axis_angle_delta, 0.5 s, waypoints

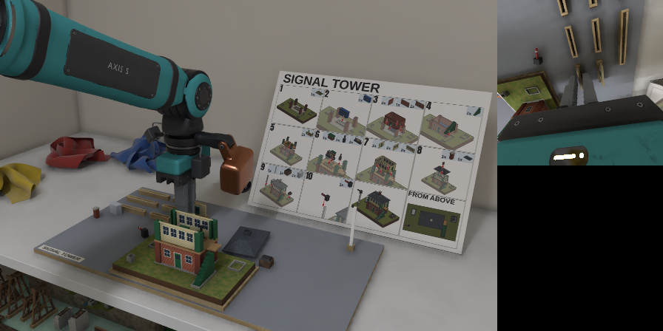R 679 -133 43, -1 0 -100, 99 -15 -1, 12. Camera -62 -475 450, 89 27 -36, 29 -96 2

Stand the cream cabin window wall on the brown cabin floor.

position: 0.0 0.0 0.0; rotation: -0.02 -0.10 -0.99 0.5; gripper: 0.1
